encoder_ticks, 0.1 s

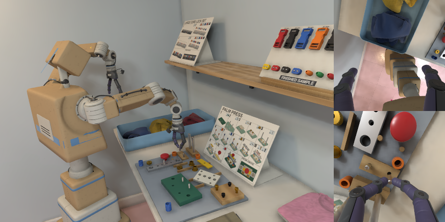R joints 97 10 -129 52 -61 27 47, 513 -249 825, 0 0 -100, 0 100 0, 5, tips 0 -10 146, 0 12 146. L joints 145 11 -117 89 -78 52 -109, 377 161 1132, 0 0 -100, 0 -100 0, 126, tips 0 75 146, 0 -74 147. Torso joints 476. Base. Camera -433 -1287 1497, 61 73 -30, 74 -67 -10
3150,2157,575,2637,1355,2355,2588,5,0,-10,146,0,12,146,3696,2173,721,3066,1157,2639,810,126,0,75,146,0,-74,147,476,0,0,2048

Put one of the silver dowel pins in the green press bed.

3156,2170,582,2658,1351,2345,2591,0,0,-4,143,0,2,143,3696,2172,720,3065,1157,2639,810,126,0,75,146,0,-74,147,476,0,0,2048
